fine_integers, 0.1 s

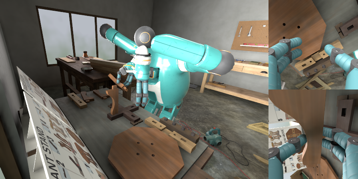R 423 17 988, 70 -1 -71, -71 1 -70, 22, tips 0 -19 143, 12 20 146, -12 20 145. L 521 287 1015, 0 0 -100, -61 -80 0, 41, tips 0 30 145, 12 -28 146, -12 -28 146. Base. Camera 870 629 1248, -63 -69 -36, -75 66 5
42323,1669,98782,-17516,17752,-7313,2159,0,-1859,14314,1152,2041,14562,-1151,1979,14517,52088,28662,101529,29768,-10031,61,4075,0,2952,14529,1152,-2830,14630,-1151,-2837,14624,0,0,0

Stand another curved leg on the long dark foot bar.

42478,4779,99359,-19417,14860,-9552,712,0,962,12859,1152,-445,13561,-1152,-411,13525,52081,28682,101513,29762,-10030,75,4068,0,2876,14534,1152,-2779,14622,-1151,-2846,14618,7,7,1
